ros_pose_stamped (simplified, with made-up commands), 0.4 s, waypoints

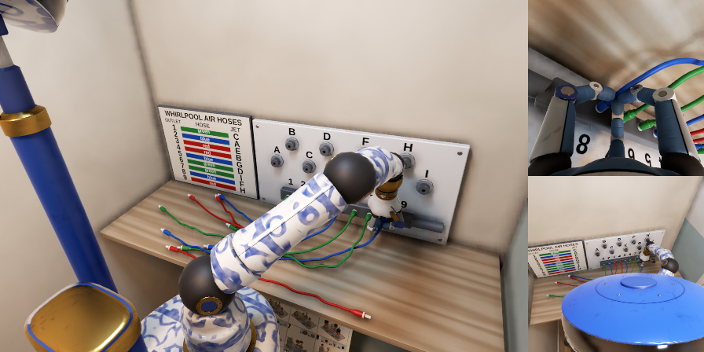R 614 -211 947, 20 5 -98, -17 99 2, 3, tips 0 -10 132, 5 9 131, -5 6 131. Base. Camera -286 -366 1655, 73 46 -50, 49 -87 -7
pose: {position: {x: 0.6136, y: -0.2107, z: 0.9472}, orientation: {x: -0.083, y: 0.991, z: 0.018, w: 0.104}}
gripper: {position: 0.0027}
thumb: {thumb_x: 0.0000, thumb_y: -0.0101, thumb_z: 0.1318}
index: {index_x: 0.0053, index_y: 0.0086, index_z: 0.1314}
middle: {middle_x: -0.0051, middle_y: 0.0060, middle_z: 0.1310}
base: {forward: 0.0000, left: 0.0000, turn_left: 0.000}

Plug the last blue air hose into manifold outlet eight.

pose: {position: {x: 0.6199, y: -0.2094, z: 0.9473}, orientation: {x: -0.085, y: 0.991, z: 0.018, w: 0.105}}
gripper: {position: 0.0284}
thumb: {thumb_x: 0.0000, thumb_y: -0.0229, thumb_z: 0.1324}
index: {index_x: 0.0197, index_y: 0.0117, index_z: 0.1321}
middle: {middle_x: -0.0206, middle_y: 0.0115, middle_z: 0.1324}
base: {forward: 0.0001, left: 0.0000, turn_left: 0.000}
